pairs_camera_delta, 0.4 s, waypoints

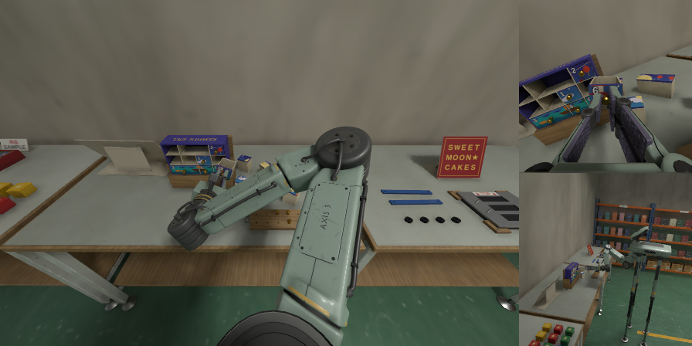R -134 10 607, 10 -48 87, 93 36 9, 11. Base. Head 11 39. Camera 559, 0 -78 -63

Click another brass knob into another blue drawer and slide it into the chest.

position x=-35 y=+11 z=+16 rotation rx=+9.2 ry=+6.0 rz=-17.8 grip=-11 | base forward=+0 left=+0 turn_left=+0.0
